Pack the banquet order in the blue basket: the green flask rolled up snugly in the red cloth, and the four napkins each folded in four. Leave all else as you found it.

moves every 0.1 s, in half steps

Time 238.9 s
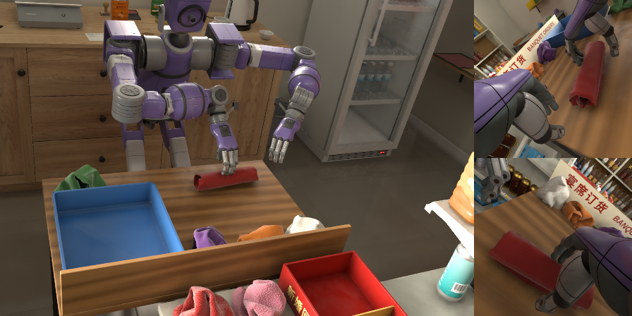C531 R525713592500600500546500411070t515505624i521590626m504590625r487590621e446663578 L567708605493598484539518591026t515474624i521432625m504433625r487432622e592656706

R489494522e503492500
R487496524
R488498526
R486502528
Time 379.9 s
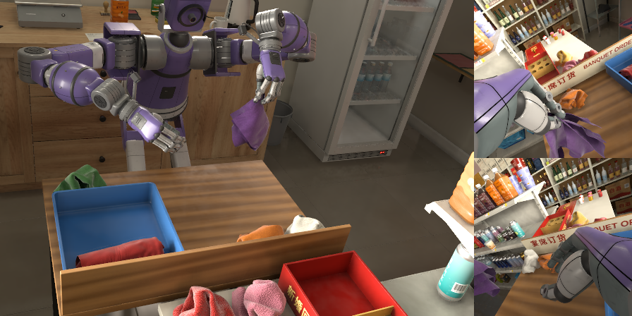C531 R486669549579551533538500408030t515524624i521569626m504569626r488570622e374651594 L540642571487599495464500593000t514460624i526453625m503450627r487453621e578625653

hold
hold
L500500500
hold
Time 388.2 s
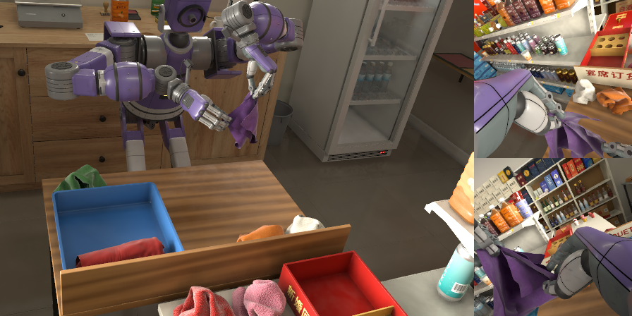C531 R519660569592540504510486401016t515531624i521563625m504563625r488562622e399653580 L537639572495599487406500534000t514460624i526453625m503451627r487453621e563614642

Rt500504500i500495500m500496500r500495500
Rt500504500i500495500m500496500r500495500
Rt500504500i500495500m500496500r500495500
Rt500505500i500495500m500496500r500495500
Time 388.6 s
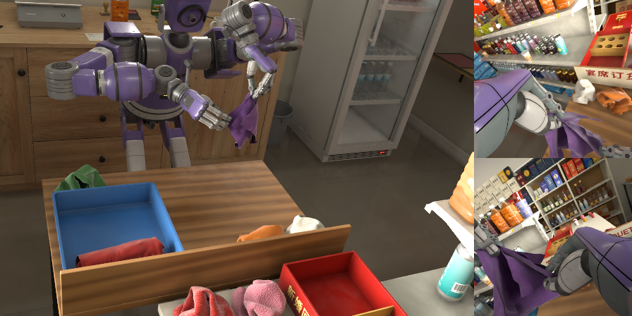C531 R519660569592540504510486401006t515536624i521557625m504558625r488556622e399653580 L537639572495599487406500534000t514460624i526453625m503451627r487453621e563614642

Rt500505500i500495500m500496500r500495500
Rt500505500i500495500m500495500
Rt500505500i500494499m500495500r500495500
Rt500506499i500493498m500495500r500495500
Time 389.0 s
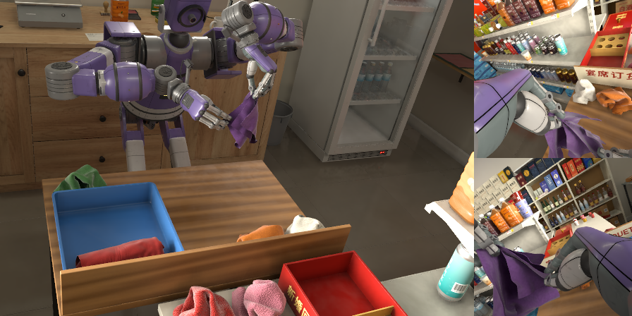C531 R519660569592540504510486401000t515540625i521553626m504552625r487551622e399653580 L537639572495599487406500534000t514460624i526453625m503451627r487453621e563614642

Rt500507499i500494498m500495500
Rt500505498i499496498m500500499
Rt501512496i499492497m500498498
Rt502519493i498488496m501496498
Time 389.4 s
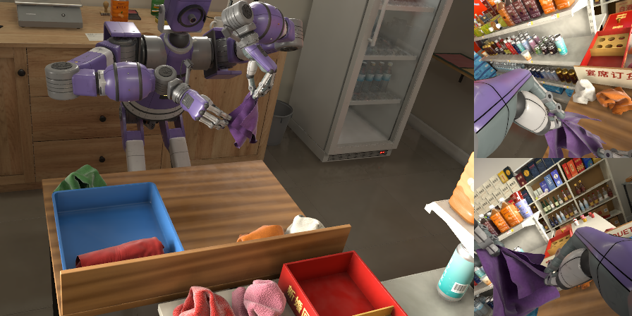C531 R519660569592540504510486401000t515541625i522552626m504551625r488547622e399653580 L537639572495599487406500534000t514460624i526453625m503451627r487453621e562614642

Rt502521492i498486495m501494498
hold
hold
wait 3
Lt503483493i494508496m502506496r500498501
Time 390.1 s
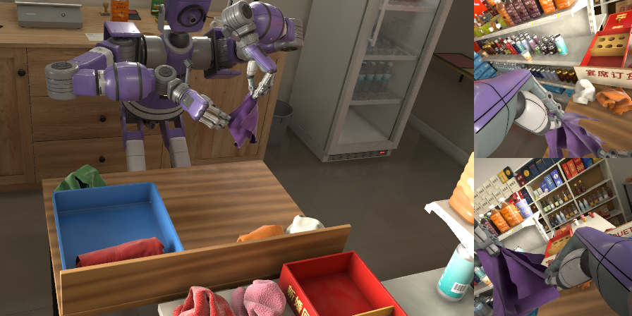C531 R519660569592540504510486401000t514541625i520551626m505550625r488547622e399653580 L537639572495599487406500534000t514460624i526453625m503451627r487453621e563614642

Lt502496497i495498499m501496498r500491501
Lt501510500i497485501m501487500r498478502
Lt502516501i497486500m500485500r500477501
Lt501517502i499482500m500484500r501487499
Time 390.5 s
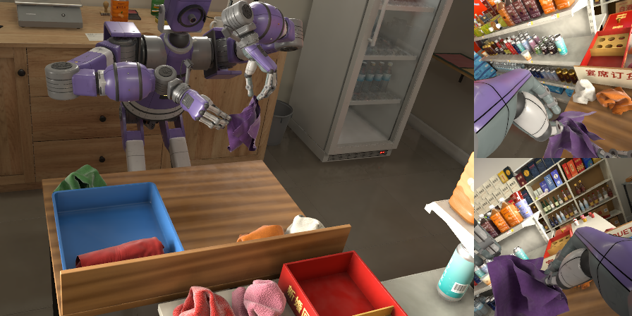C531 R519660569592540504510486401000t514541625i520551626m505550625r488547622e399653580 L537639572495599487406500534019t515471624i521438625m504436626r486431623e563614642

Lt500509500i499490500m500491499
Lt500502500
hold
hold
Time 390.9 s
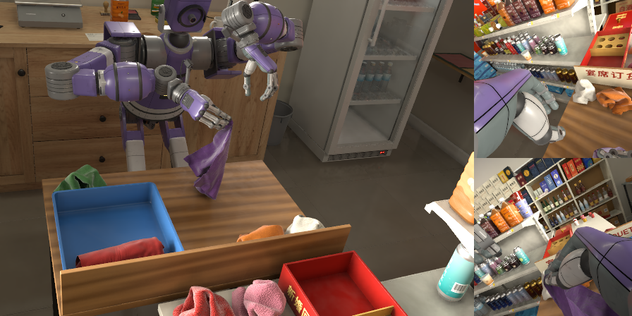C531 R519660569592540504510486401000t514541625i520551626m505550625r488547622e399653580 L537639572495599487406500534030t515476624i521431625m504430625r488430622e562614642

Lm500501500
hold
hold
R500498500 L502498501
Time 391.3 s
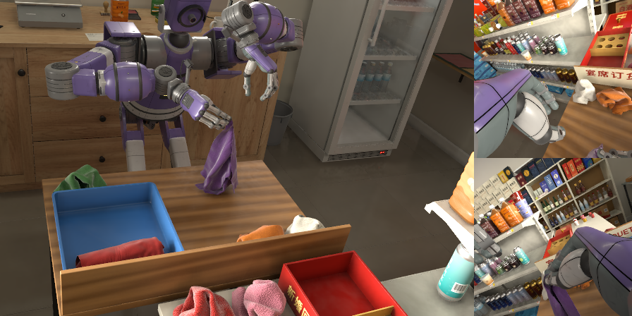C531 R519660569592540504510486401000t514541625i520551626m505550625r488547622e399653580 L537639572495599487406500534030t515476624i521431625m504431625r488430622e562614642

hold
R500496500 L503496500
R500496500 L503496500
R498496499502500504500 L504494501499504502500
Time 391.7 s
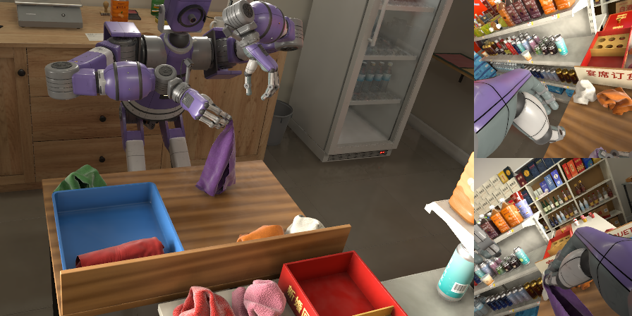C531 R519659569591540504510486401000t514541625i520551626m505550625r488547622e399653580 L538638572495599487406500534030t515476624i521431625m504431625r488430622e563614642

R500494497505498510500 L508488507497510500500
R498488496508496515500 L516480512496516502500e523496531
R495484493511494520500 L527468518495522503500
R494480489512492523500e498444509 L537466521493524505500
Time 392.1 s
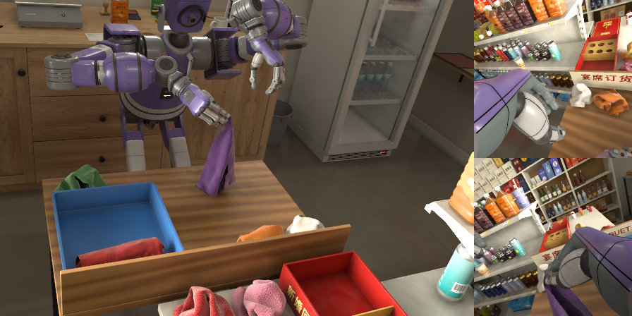C531 R518657568586550509514494401000t514541625i520551626m505550625r488547622e399647580 L542633575492598484411500546030t515476624i521431625m504431625r488430622e567613647

R494478489510492525500e501442508 L540472521490526505500
R494474489506494524500e506448508 L541488520489526509500
R494472489500494524500 L545504518485526514500
R494466489496492526500 L549516516483528517500
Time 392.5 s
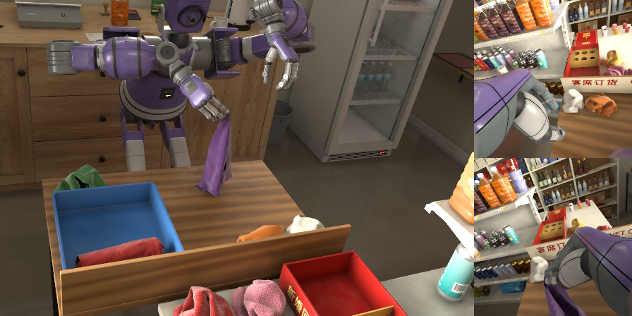C531 R516652565576564515520500402000t514542625i520551626m505550625r488547622e400636582 L550631579481596478421499562030t515476624i521431625m504431625r488430622e577619658

R494462489493492526500 L552524516481528518500
R495460490493492526500 L551532518483528520500
R495460490493492526500 L548538515483528520500
R497458492495492524500 L542540513481526518500
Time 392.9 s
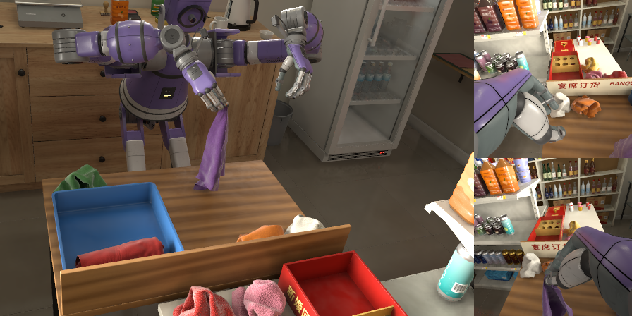C531 R514644563562577516525499403000t514542625i520551626m505550625r488547622e404628583 L560638581464589472436498577030t515476624i521431625m504431625r488430622e588632671

R497458492493492526500 L535544509481526518500
R500464497493492526500e532458509 L523546507483524520500
R503468500493494523500e533466508 L513548503484520521500
R504470501493494520500e536480502 L504554501486516522500
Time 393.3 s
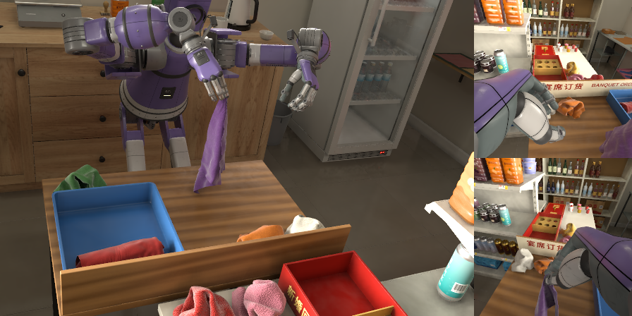C531 R514637563547587515530500405000t514542625i520551626m505550625r488547622e410620584 L563647583447579469449500586030t515476624i521431625m504431625r488430622e592643683

R504472501493494520500e540486500 L503562500487514524500
R507472501493494520500 L501568498487512524500
R510472504493494520500 L498576499487512524500
R512474505493494520500e546482505 L494580498490512523500
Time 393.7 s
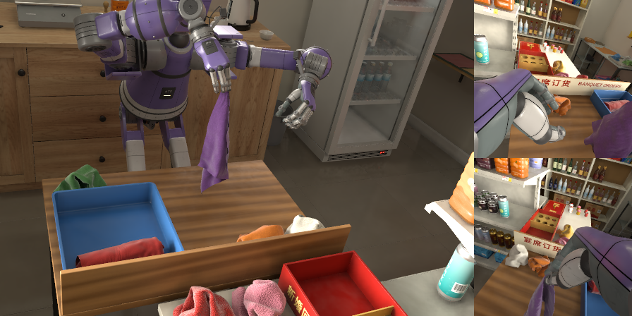C531 R515632563533594512535500406000t514542625i520551626m505550625r488547622e418616585 L562661582432566468457500590030t515476624i521431625m504431625r488430622e593651691

R512476505492494522500e549486505 L493586496490514523500
R510484504494494516500 L494568495490510518500
R506490502 L497536497495504509500
R500496500499500502500
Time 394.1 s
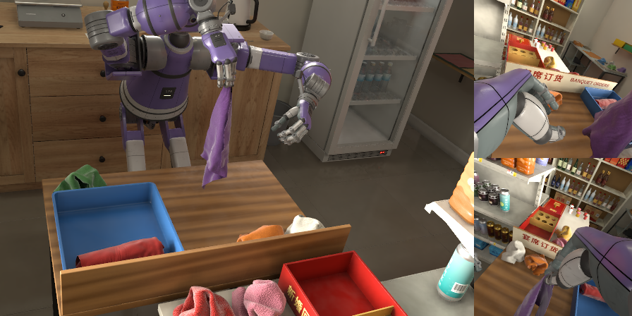C531 R516629564524597510538500407000t514542625i520551626m505550625r488547622e426614586 L561672582424557469463500593030t515476624i521431625m504431625r488430622e593656693

hold
hold
hold
hold
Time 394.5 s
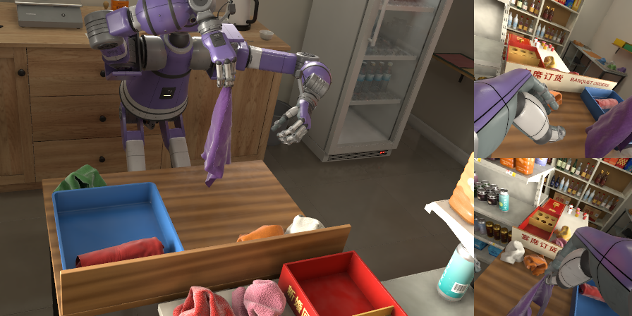C531 R516629564524597509537500407000t514542625i520551626m505550625r488547622e426614586 L561672582424557469463500593030t515476624i521431625m504431625r488430622e593656693

hold
hold
hold
hold
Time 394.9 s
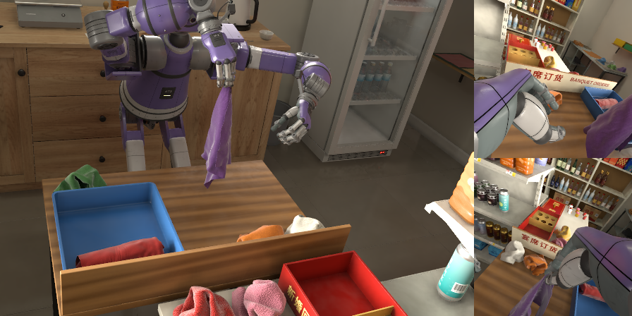C531 R516629564524597509537500407000t514542625i520551626m505550625r488547622e426614586 L561672582424557469463500593030t515476624i521431625m504431625r488430622e593656693

hold
hold
hold
hold
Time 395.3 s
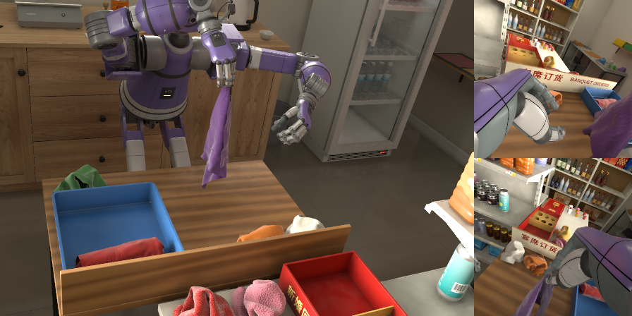C531 R516629564524597509537500407000t514542625i520551626m505550625r488547622e426614586 L561672582424558469463500593030t515476624i521431625m504431625r488430622e593656693

hold
hold
hold
hold
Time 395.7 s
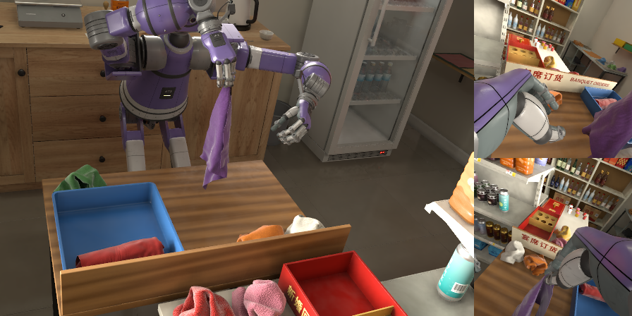C531 R516629564524597509537500407000t514542625i520551626m505550625r488547622e426614586 L561672582424558469463500593030t515476624i521431625m504431625r488430622e593656693

hold
hold
hold
hold
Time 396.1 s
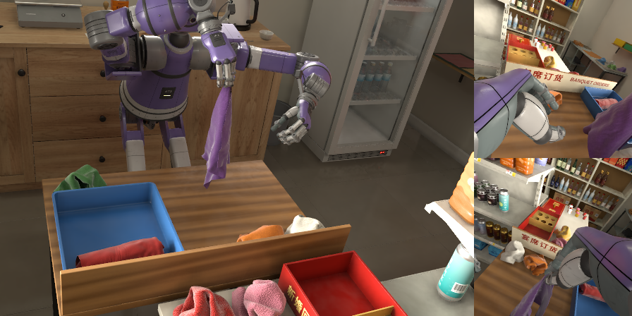C531 R516629564524597509537500407000t514542625i520551626m505550625r488547622e426614586 L561672582424558469463500593030t515476624i521431625m504431625r488430622e593656693

hold
hold
hold
hold
R499500502500488500500 L494504495502504504500
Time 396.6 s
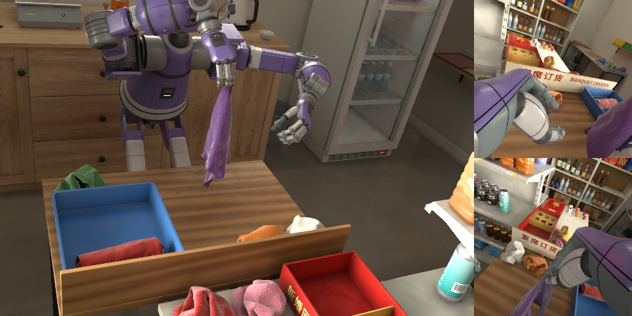C531 R516629564524597509538500407000t514542625i520551626m505550625r488547622e426614586 L561672582424557470463500593030t515476624i521431625m504431625r488430622e593656693

R496500505500476500500 L489508491503510508500
R493500502500470500500 L486510488505512510500
R493500502500470500500 L486508488503512508500
R493500505500470500500 L485508490505512507500e500502473
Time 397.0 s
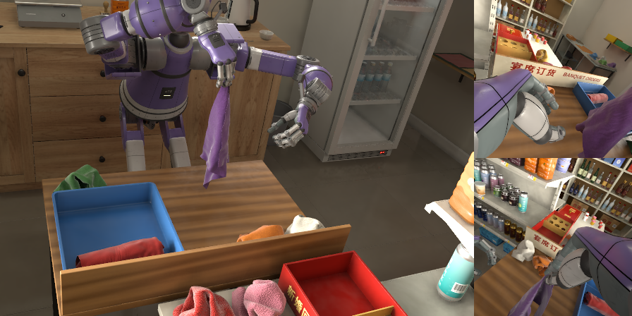C531 R515629564522597514556500417000t514542625i520551626m505550625r488547622e423617584 L558673580418553478471495596030t515476624i521431625m504431625r488430622e593658689

R495500506500472500500 L485508490506512508500e500498473
R495500503500470500500 L485508490505512510500e498506475
R495500503502470501500 L486508488505512510500e498508472
R495498503500470500500 L486510488505512510500
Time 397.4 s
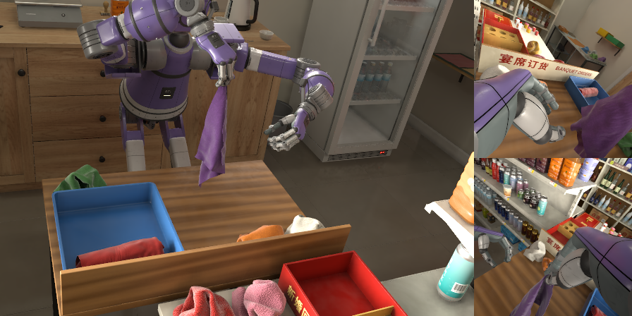C531 R513629566518597519572500431000t513542625i520551626m504550626r488547622e422620583 L555675578414549487480489597030t515476624i521431625m504431625r488430622e593659683

R493502505500470500500 L485510490503512508500
R493500505500472500500 L485508490503512508500
R493500505502472501500 L485508490503512508500
R496500505500470500500 L485508490505512510500
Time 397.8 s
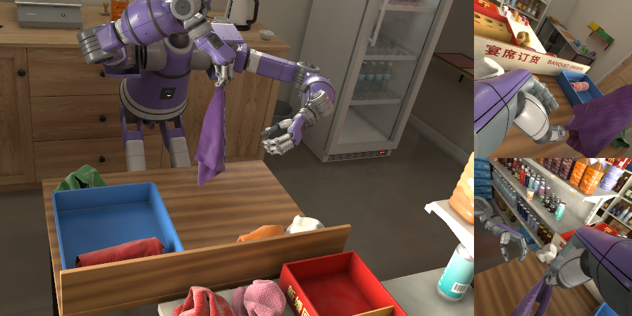C531 R512629567514597522585500447000t513542625i520550626m504550626r488547622e423623581 L551677576410543496489486598030t515476624i521431625m504431625r488430622e592661677

R496500505501470498500 L485510490506512508500
R496502505500470500500e508506497 L484510488506512508500
R495500503500472500500 L485510490503512508500
R493500505500472500500 L485510490503512508500
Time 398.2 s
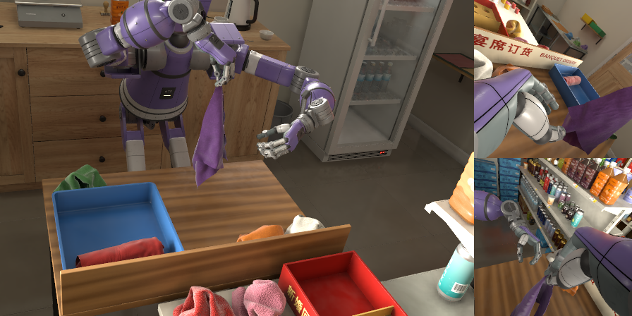C531 R511629568509597524594500466000t513542625i520550625m504551626r488547622e425625581 L548678574408538506499482598030t515476624i521431625m504431625r488430622e591663671

R493500505500472500500 L485510490505512510500
R495500506500470500500 L484508488506512508500
R496500505500470500500 L485508490505512507500
R496500505502470501500 L485510490503512508500
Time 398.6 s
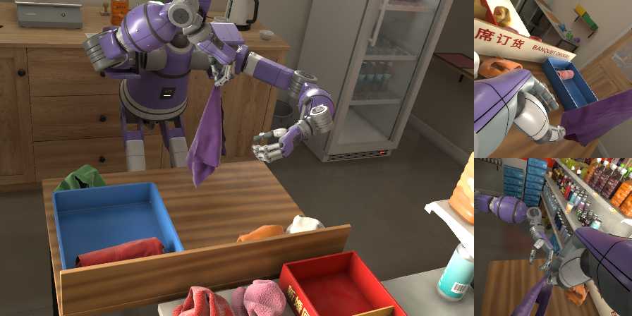C531 R509629569504597526599500486000t513542625i520550625m504551626r488547622e428627580 L545680573407532515508479597030t515476624i521431625m504431625r488430622e588665664

R495500503502470501500 L485510490505512510500
R493500505500470500500 L484510488505512510500
R493500505500472500500 L484508488505512510500
R495500506500472500500 L484510488505512510500
